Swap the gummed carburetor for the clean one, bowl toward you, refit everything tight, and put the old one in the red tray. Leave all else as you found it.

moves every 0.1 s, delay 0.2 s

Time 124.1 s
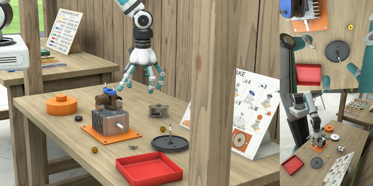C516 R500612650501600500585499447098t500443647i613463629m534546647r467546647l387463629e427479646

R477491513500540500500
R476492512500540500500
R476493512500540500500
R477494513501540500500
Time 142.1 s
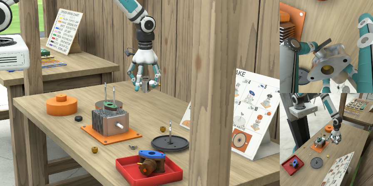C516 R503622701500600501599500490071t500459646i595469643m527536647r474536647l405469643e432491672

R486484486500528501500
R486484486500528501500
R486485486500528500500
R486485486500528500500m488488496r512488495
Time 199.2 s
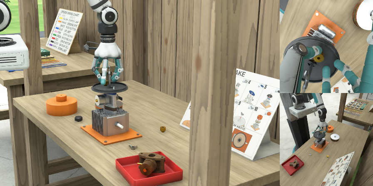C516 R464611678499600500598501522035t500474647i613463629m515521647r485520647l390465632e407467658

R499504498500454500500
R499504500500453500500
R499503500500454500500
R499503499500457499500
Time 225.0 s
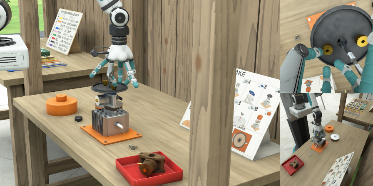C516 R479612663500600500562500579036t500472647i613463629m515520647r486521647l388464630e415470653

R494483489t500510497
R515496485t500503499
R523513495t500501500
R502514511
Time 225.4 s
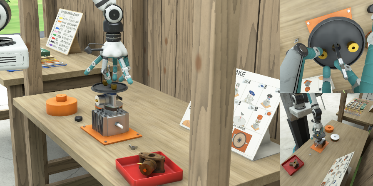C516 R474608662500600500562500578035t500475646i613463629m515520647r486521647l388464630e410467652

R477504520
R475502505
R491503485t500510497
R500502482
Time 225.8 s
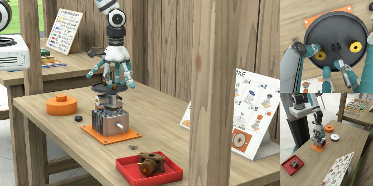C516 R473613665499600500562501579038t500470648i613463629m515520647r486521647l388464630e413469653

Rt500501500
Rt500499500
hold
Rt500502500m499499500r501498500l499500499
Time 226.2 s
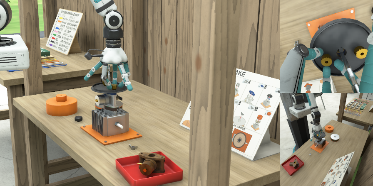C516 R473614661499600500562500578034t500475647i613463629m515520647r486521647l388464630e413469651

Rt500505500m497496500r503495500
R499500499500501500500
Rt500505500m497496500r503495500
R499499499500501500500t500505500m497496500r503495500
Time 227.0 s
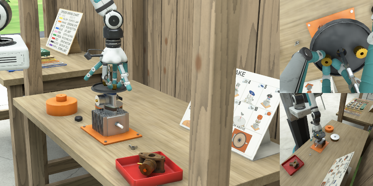C516 R472614661499600500564500577019t500483647i613463629m511515648r490514648l389464631e413469651

R499500499500523500500t500508495i495502504m495493495r505492494l502500501
R499499499500541500500t500511493i494502505m493491494r506490493l505501504
R499499499500549500500t500510494i494502505r505490494l506502505
R499499499500551499500i494502505m493494495r503489494l505502504
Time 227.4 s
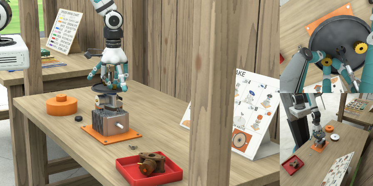C516 R473614661499600500586501551017t500484646i609465632m511513646r493515647l394465635e413469651

R499499499500552499500t500509495i494502505m492496496r501487494
R499499499500551500500i494502504m491497496r500487495l502501501
R499499499500536500500t500506497i494502504m493500498r498489496
R500498499501515500500i493502504m492500497
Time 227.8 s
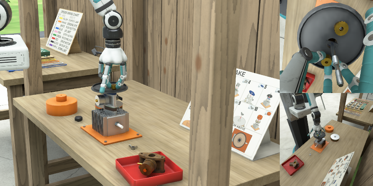C516 R472614661500600500597500476016t500485646i602467638m513511646r492514647l401468640e413469652

Rt500507497i493502504m490500497r501491496
Rt501508496i493502504m490498497r502491496
Rt501510495i494502503m490497496r504491495
Ri495502503
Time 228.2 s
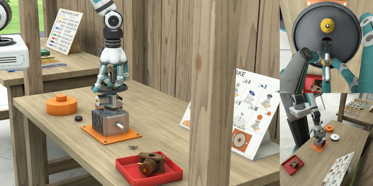C516 R472614661500600501593500463016t500484646i594469642m512512646r490513647l405469643e413469651

Rr504490495
R500499499t501510495
Rt501510495m490497496
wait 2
Rt500507496m494497497r502494497l497499498
R500499499500500500500t500502499m498500499r501499499l499500500
Rt500499500m500501500r500501500
R500499500500499500500m500501500r499501500
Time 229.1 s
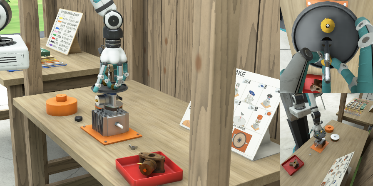C516 R473614661500600501593500464017t500484646i589471645m512512646r490513647l405469643e413469651

Rt500499500m500501500
R499499499500497499500m501501500r499501500l501500500
R499496499500484499500t500497499i504499498m502504500r498504500l497499498
R499492499500471500500t500492499i512496493m504507500r496506500l491497494
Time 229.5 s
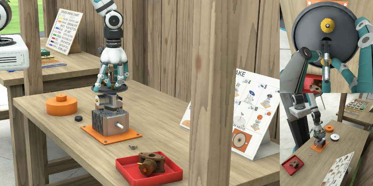C516 R473614661500600500594500465020t500482647i589471645m512513646r490514647l404469643e413469651

R499490499500465500500t500489499i513495492m505509500r494508500l488496491
R499489499500466500500t500489500i513495492m506510500r493509500l491497493
R499483499500480500500t500489501i512496491m506511501r493510500l493497494
R499475499500494500500t500490501i510497492m507511501r493510500l493497494
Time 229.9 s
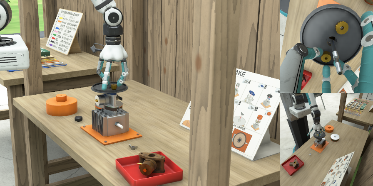C516 R473610661500600500599500514039t500471646i602467638m517522646r484521647l395466636e410467651

R499465500500501501500t500489500i505499495m507510500r493510500
R499455503500505501500t500489500m507510500r493510500l496499497
R498448510500508500500t500489500i504499496m507510500r493510500
R496448520500509500500t500489500i502499498m507510500r493510500
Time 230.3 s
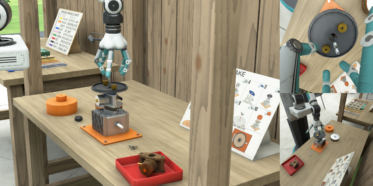C516 R473595661500600500599500517067t500458647i608465633m525534647r476533647l388463630e399462650

R493465537500509500500t500489500m507510500r493510500l498500498
R492487551500509500500t500488500m507510500r493510500
R491511555500509501500t500488500m507510500r493510500l498499498
R491528553501509501500t500489500m507510500r493510500l497499497
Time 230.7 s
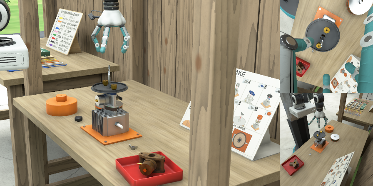C516 R471579674501600500600499505091t500446647i608465634m532544647r469543647l389464631e390459650

R493537550501508500500t500489500m507510500r493510500
R492542547501508500500t500489500m507510500r493510500l499499499
R492546543501509500500t500489500m507509500r493510500
R493547541501509500500t500490500m506508500r493508500
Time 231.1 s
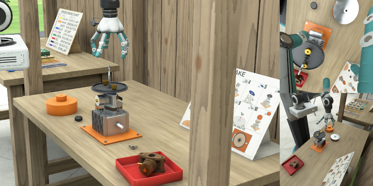C516 R467594700500600499599500490124t500430647i608465634m541557647r460556647l388464630e400464663

R493549539501509500500
R493549536501509499500m502502499
R493547532501508499500i504499497
R494544528502507500500
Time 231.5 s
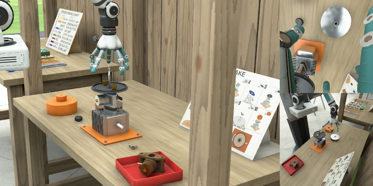C516 R465613716499600499597500477143t500421647i608465634m547565647r453564647l387463629e409472674

R496539522502506500500
R497534517501506499500i503499497
R497529512501505499500
R497523507501503500500
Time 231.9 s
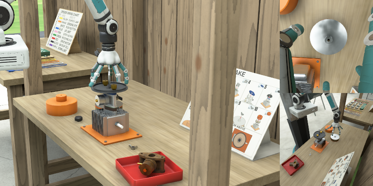C516 R463631728500600500594500467143t500420647i611464631m547564646r453564647l387463629e417485687

R499512503
hold
hold
hold
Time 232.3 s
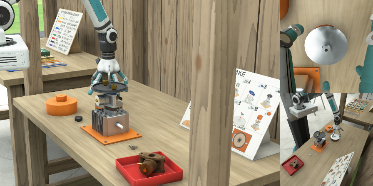C516 R463639731500600500593500463143t500420647i613464629m547564646r453564647l387463629e420492692

R499509498
R499518498
R500524499
R500527499
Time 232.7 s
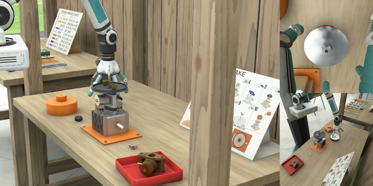C516 R462642731500600500593500464144t500420647i613464629m547564646r453564647l387463629e421493693

R499526498
R499521499
R499516499
R499511499
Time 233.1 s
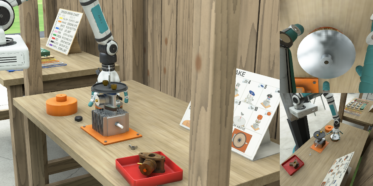C516 R463655731500600500593500464144t500420647i613464629m547564646r453564647l387463629e425503697

R499506499
R500501499
hold
hold
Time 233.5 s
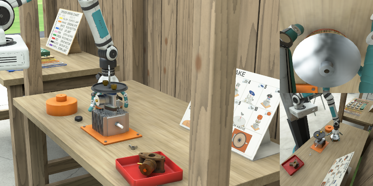C516 R462658731500600500593500464144t500420647i613464629m547564646r453564647l387463629e426506698

Rt500502499m498498500r501500499
Rt500505499m496496500r502497499
Rt500505500m496496500r503497500
Rt500504500m497495500r503496500
Rm497495500r503496500
Rt500502500m497495500r503496500
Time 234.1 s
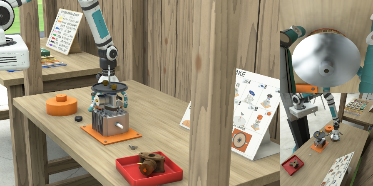C516 R463658731500600500593500464135t500425646i613464629m544561646r455562647l387463629e426506698

Rt500502500m496495500r503496500
Rt500503500m496495500r503496500
Rt500504500m499499500r503496500
Rt500504500r503496500
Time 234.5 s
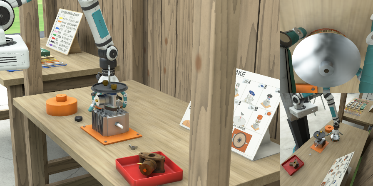C516 R463658731500600500593500464123t500428646i613464629m540555646r459556646l387463629e426506698

Rt500501500m498497500r501498500
Rt500505501i497501502m495493501r504495501l501501501
Rt500510501i494502505m492490501r506492501l505502504
Rt500513501i494502505m492490501r507491501l507503506
R499497499i494502505m493490500l506502505
R499489499i494502505l506502505
R499477499i494502504l506502505
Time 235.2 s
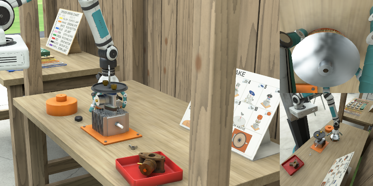C516 R463658731500600500593500464120t500430647i607465634m539553647r460554647l393465634e426505698

R500465498i494502504l506502504
R500456496i493502504l506502504
R501448492i493502504l506502504
R501443488i493502504l506502504
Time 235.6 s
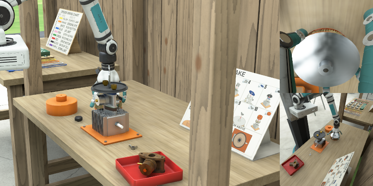C516 R463647730500600501593500464120t500429647i600468639m539553647r460554647l400467639e422495693

R502441482
R502443476i495502503
R502445471
R503448467
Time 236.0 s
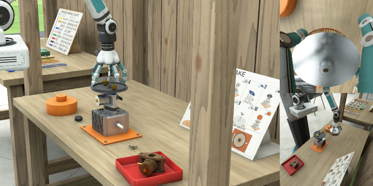C516 R463625726500600501593500464120t500429647i594470643m539553647r460554647l405469643e415482685

R504451462499501500500
R504454458
R505458454
R505462450
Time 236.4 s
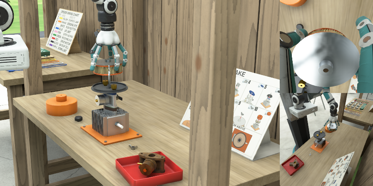C516 R464600709501600501593500463120t500429647i590471645m539553647r460554647l406470644e401465666

R506467447
R506472446
R505481446
R505492450
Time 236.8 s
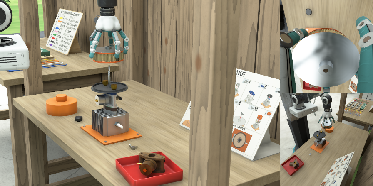C516 R467584687501600501593500463120t500429647i590471645m539553647r460554647l406470644e391459654

R504509464
R502524480
R501529491
R500526497
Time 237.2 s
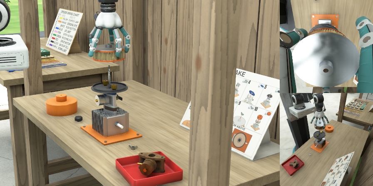C516 R468583670500600501593500463120t500429647i590471645m539553647r460554647l406470644e389459650

R500519499
R499513499
R499507499
R499501499
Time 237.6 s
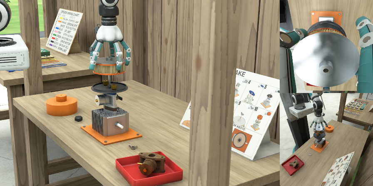C516 R469595668500600500593500463120t500429647i590471645m539553647r460554647l406470644e398462652

hold
hold
hold
hold
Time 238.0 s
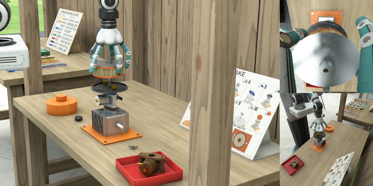C516 R468597668500600500593500463120t500429647i590471645m539553647r460554647l406470644e398462652

R499500500
R499502500
R499503499
R499504499
R499504499
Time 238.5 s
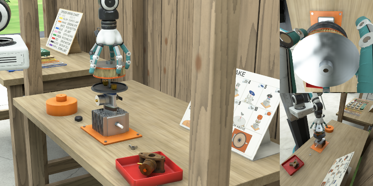C516 R468598668500600500593500463120t500429647i590471645m539553647r460554647l406470644e399462652

R499504499
R499503499
R499503499
R499504499
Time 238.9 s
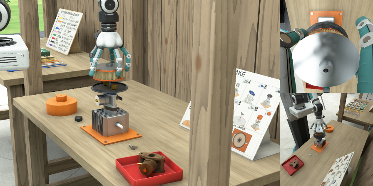C516 R468600668500600500593500463120t500429647i590471645m539553647r460554647l406470644e401463652

R499505499
R500504499
R500503499
R499503499
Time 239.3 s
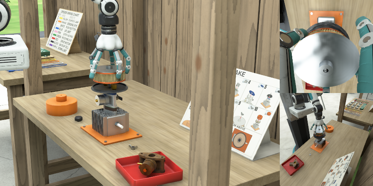C516 R468603668500600500593500463120t500429647i590471645m539553647r460554647l406470644e403464653

R499504499
R499504499
R499504499
R499504499
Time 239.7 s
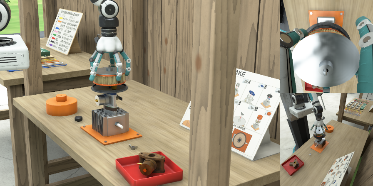C516 R468605668500600500593500463120t500429647i590471645m539553647r460554647l406470644e404464653

R499504499
R499504499
R499504499
R499504499
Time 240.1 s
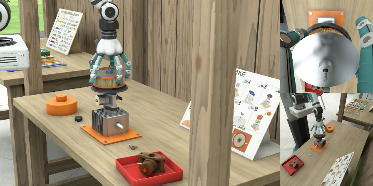C516 R468607668500600500593500463120t500429647i590471645m539553647r460554647l406470644e406465654

R500504499
R500504499
R499504499
R499503499
